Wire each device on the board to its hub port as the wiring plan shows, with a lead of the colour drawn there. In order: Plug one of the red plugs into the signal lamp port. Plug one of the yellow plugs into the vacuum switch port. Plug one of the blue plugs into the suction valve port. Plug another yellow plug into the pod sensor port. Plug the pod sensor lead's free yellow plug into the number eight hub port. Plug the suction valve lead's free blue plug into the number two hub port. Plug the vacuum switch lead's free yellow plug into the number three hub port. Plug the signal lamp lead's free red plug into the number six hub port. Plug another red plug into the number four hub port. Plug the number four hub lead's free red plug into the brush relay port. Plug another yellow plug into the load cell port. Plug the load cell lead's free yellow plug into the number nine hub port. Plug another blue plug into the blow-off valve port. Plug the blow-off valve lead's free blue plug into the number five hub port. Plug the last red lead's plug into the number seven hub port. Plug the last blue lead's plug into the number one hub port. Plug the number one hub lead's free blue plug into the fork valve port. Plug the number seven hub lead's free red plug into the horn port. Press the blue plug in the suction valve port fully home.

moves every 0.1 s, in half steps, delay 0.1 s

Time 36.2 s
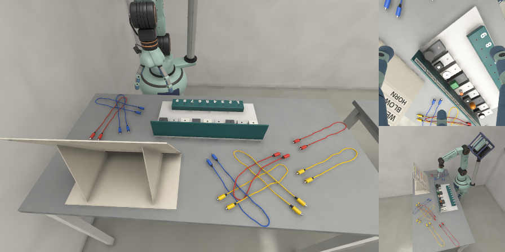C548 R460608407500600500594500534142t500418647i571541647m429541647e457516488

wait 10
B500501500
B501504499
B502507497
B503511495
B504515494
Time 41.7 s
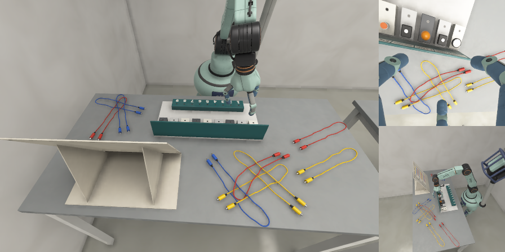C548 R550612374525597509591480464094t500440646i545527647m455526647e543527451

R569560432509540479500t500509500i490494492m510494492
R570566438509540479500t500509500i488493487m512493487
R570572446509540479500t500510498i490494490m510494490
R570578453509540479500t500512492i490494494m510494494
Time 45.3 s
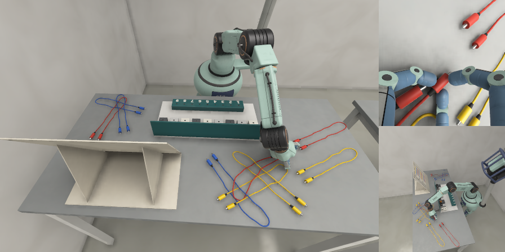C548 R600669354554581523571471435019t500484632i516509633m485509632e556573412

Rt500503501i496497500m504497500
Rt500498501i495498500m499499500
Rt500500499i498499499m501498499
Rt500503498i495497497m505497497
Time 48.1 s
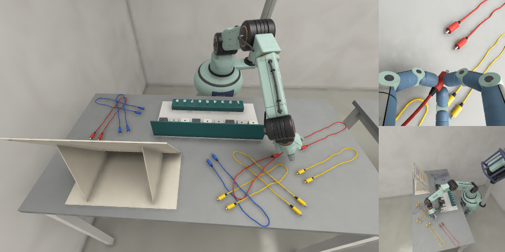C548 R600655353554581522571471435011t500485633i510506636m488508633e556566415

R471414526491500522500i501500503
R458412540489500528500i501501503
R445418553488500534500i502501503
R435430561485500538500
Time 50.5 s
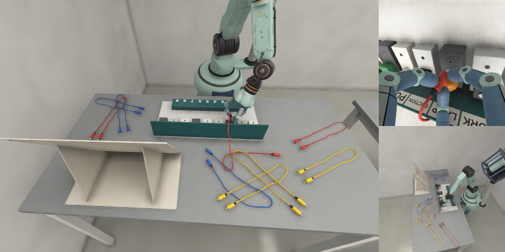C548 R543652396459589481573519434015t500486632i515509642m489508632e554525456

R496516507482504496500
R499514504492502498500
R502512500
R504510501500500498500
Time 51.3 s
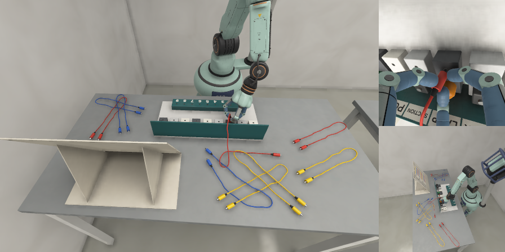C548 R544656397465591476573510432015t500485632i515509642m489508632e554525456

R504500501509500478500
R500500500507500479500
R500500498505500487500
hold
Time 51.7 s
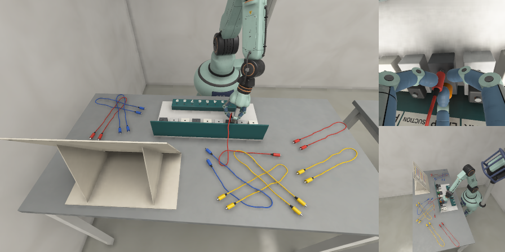C548 R545656398479596481573503432015t500485632i515509642m489509632e551524458

hold
hold
R500502500496500499500
R500504500
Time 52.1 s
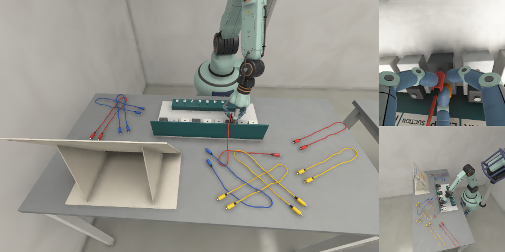C548 R545656398480596482573502432015t500485632i515509642m489509632e550524458

R500508500
R500510500
R500510500
R500510500
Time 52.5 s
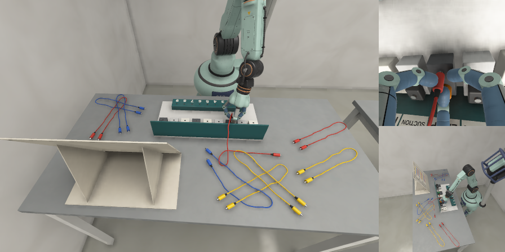C548 R545657398481596481573501432014t500485632i515509642m490509632e550524458

hold
hold
hold
R498506500504500493500
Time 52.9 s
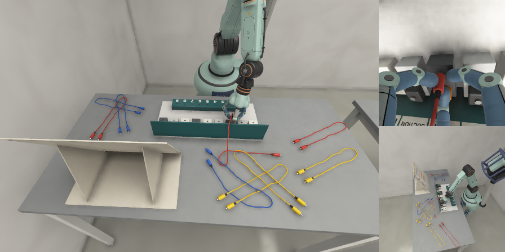C548 R545657398481596481573501432014t500485632i515509642m490509631e550525457

R497508497505500487500
R495508497502500490500
R499508498501500496500
hold
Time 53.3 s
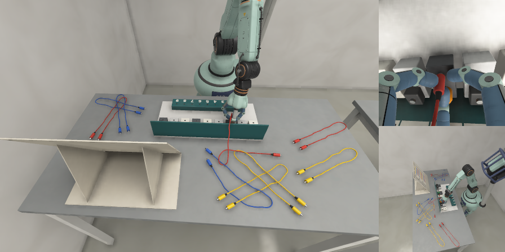C548 R545658398487598483573498432014t500486632i515509642m490508631e549525456

hold
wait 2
R500502500t500503499m502496499
R498498500502500500500t500501500m501500500
R498490500506502499500t500498500i502501500m498501500
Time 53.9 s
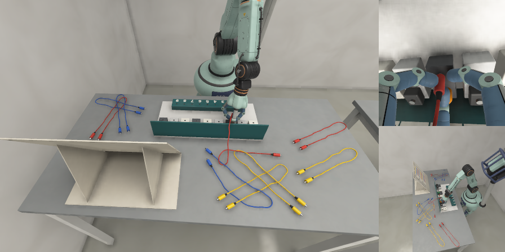C548 R545658398487598483573498432014t500486632i515509642m490508631e549525457

R498480500511502498500t500495500i504502500m496502500
R498470500513500499500t500493500i507504496m494502499
R500470502513500499500t500495500i505503494m494501501
R500482502t500500501i501501493m497499501
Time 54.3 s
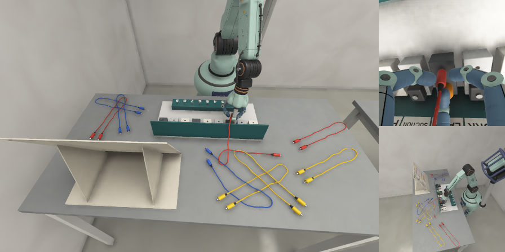C548 R545654398487599489573502432022t500481632i518510641m487511631e549524458

R500492500t500502500i498499495
Rt500502500m500499501
Ri498499499
Rt500505500i495497499m504498500
R499500498504500499500t500504500
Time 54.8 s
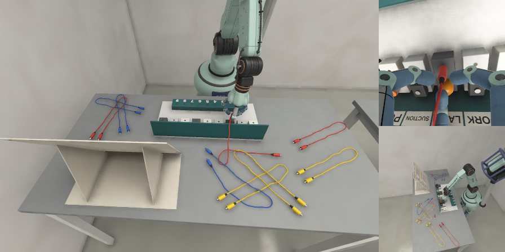C548 R545651398488599493573504432023t500481632i517510633m483510633e548524459

Rt500504500i495497499m504497500
R498502500504500499500t500504500i496497500m504497500
Ri496497500m504497500
R500502500t500504500i496498500m504498500
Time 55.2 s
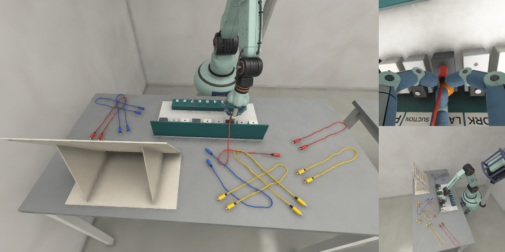C548 R545651398488599495573505432012t500486632i512507632m488507633e548524458

R500506500t500504500i495498500m504498500
R498512500t500504500i496498500m504498500
R498514500t500504500i496497500m501500500
R498514500t500503498i495497496m505497496
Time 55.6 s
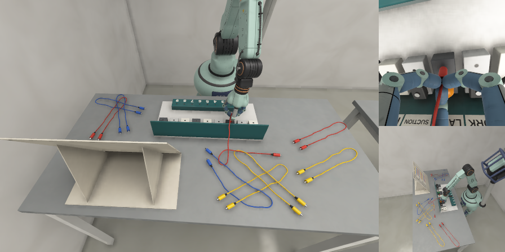C548 R544653398489599495573505432003t500490633i508505633m491505633e548525457

R498516500t500507496i491494493m510494493
R498516500t500510493i487492489m514492489
R498514500i487492490
hold
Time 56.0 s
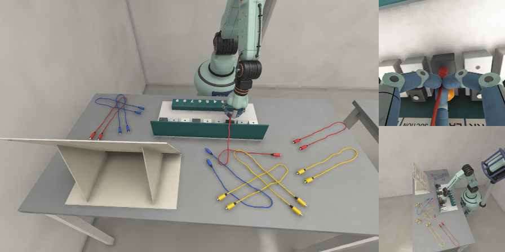C548 R544654398489599495573505432003t500491632i508505632m491505632e548525456

Rm514492490
hold
hold
R500504500t500507496i490494493m511494493
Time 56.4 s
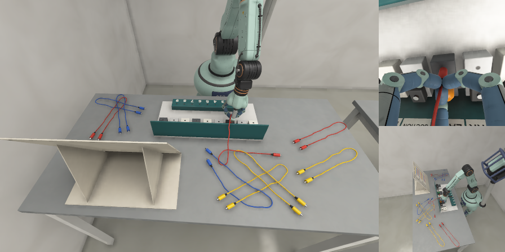C548 R544654398489599495573505432003t500491632i508505632m491505632e548525456

R500496500t500493505i504502503m497502503
R500488500t500476510i521512510m480512510
R500476500t500470510i528516510m473516510
R502458500t500477505i524513507m477514507
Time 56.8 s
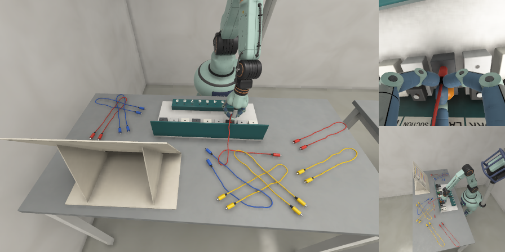C548 R544652398489599496573505432028t500476640i518511639m482511639e548524458

R504442501i512507502m488507502
R506430501t500495501
R506430501t500498500
R504454501
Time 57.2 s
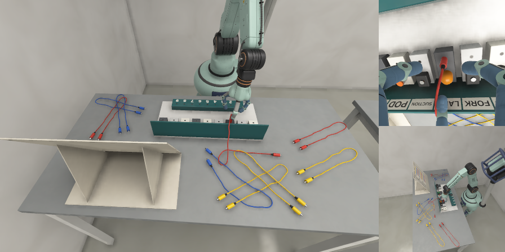C548 R545641398489599495573505432065t500460643i535520643m465521643e548521465

R502484500
hold
hold
R504492491497512495500t500503497i495497493m505497493
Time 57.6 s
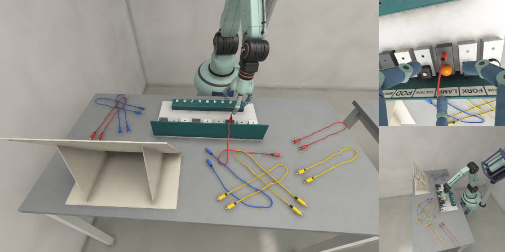C548 R546635398489599495573505432066t500459643i535521643m465521643e548520469

R511482478494522488500t500509494i490494490m510494490
R522482458491532484500t500513490i490494491m510494491
R530488439490540481500i491495495m509495495
R539496427488544479500i492495498m508495498
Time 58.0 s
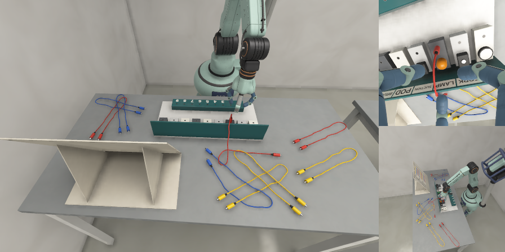C548 R549632393495600493562498422047t500468637i527515634m473516634e548520468

R544500418487546476500t500502499i495497500m505497500
R547506412485546476500t500503499i497498500m503498500
R547510412487546476500t500505500
R549512413487544476500t500504499i498499499m502499499
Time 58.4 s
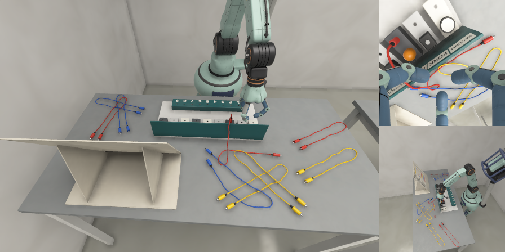C548 R558632375507598484530483406032t500474633i520511633m480511633e548524458

R552516409485544476500t500506497i494496496m506496496
R552520409485544478500t500501499i497498499m503498499
R549522413487544478500t500504498i494496497m506496497
R551524411487544478500t500499502i503502502m497502502
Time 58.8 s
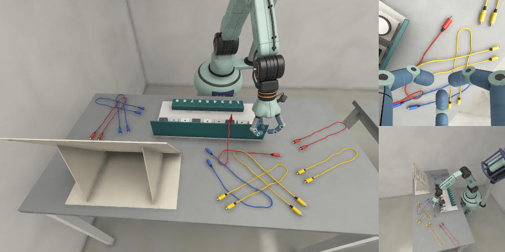C548 R570636354516594470490471405021t500479631i515509631m485509631e552532444

R549526411487542478500
R549530411487542478500
R548534415487542478500
R547536421486540480500
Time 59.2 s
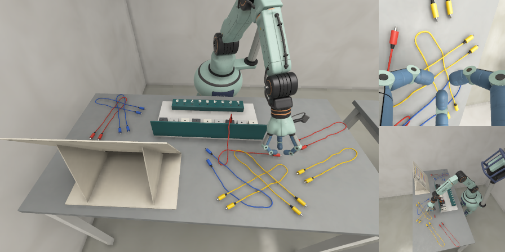C548 R580641336518589459460468414025t500479632i518510632m482510632e555540435

R545540422486538480500
R538542433488534483500
R531544446489528485500
R524542460492518490500
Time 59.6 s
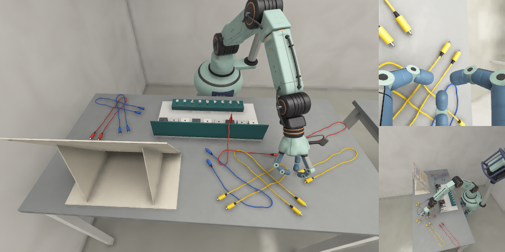C548 R589649320516583447433470432026t500479633i518510632m482511632e561552425

R517540471495508495500
R507524485
R501510496
hold
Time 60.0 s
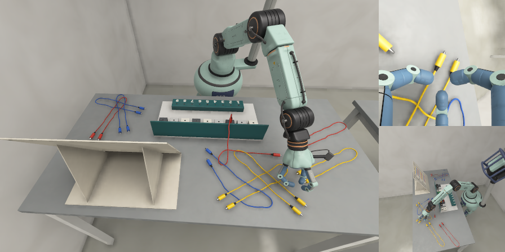C548 R592656313516581443426471439026t500479633i518510632m482511632e563560420

R500500500
R501502494500502500500
R508522467500506502500
R515542442500508502500
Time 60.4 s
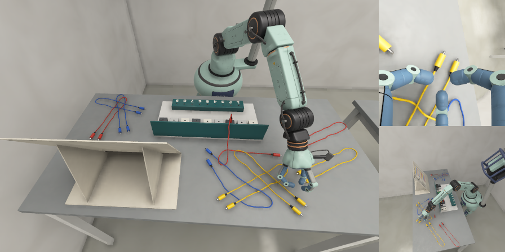C548 R592656312515580443426471439026t500479633i518510632m482511632e563561420

R516548448500506500500
R512540474
R506528491
R502518499498498500500
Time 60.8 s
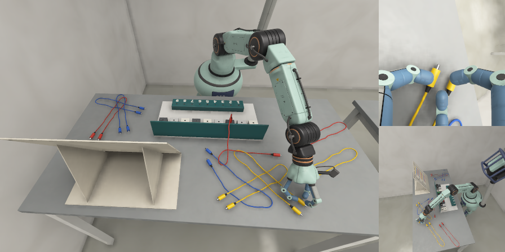C548 R595665303513581442424471442026t500479633i518510632m482511632e566575413

R500510500500484500500
R500506502500470500500
R500502502500464500500
R500502502500466500500
